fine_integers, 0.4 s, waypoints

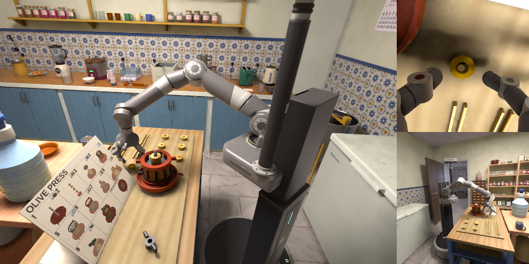R 551 450 70, 1 2 -100, 56 83 2, 51, tips 0 -39 176, 30 124 157, 0 36 178, -30 125 156. Base. Camera -355 738 758, 66 -56 -49, -63 -77 3
55063,44971,7035,9166,30027,287,5131,0,-3866,17572,3034,12450,15697,0,3595,17785,-3035,12487,15650,0,0,0

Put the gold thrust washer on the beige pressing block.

55062,44992,5681,9173,30023,313,5045,0,-3806,17602,3034,12425,15749,0,3597,17784,-3034,12482,15696,23,0,-2
